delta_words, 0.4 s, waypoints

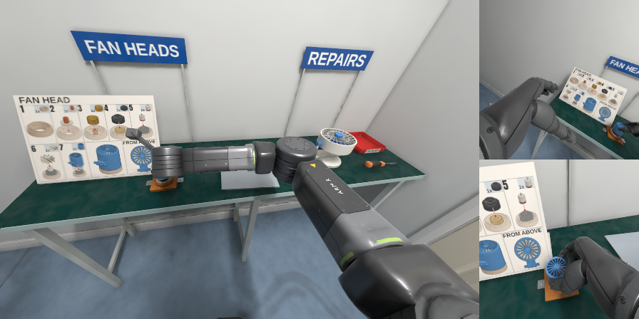R -256 394 423, -62 76 17, 27 0 96, 30, tips 14 15 124, 14 77 125, 6 45 63, -10 42 56, -22 42 51. L -524 198 13, 34 50 79, 84 22 -50, 96, tips 15 12 123, 21 -106 124, 4 -106 125, -13 -107 122, -28 -104 102. Base. Head -25 32. Camera 483, 4 64 77, 100 -7 0

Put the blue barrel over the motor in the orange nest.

R right 1 down 14 close 15t501523495i503477495m500500500r500500500l500500500 L right 0 tipaway 0 B500500500
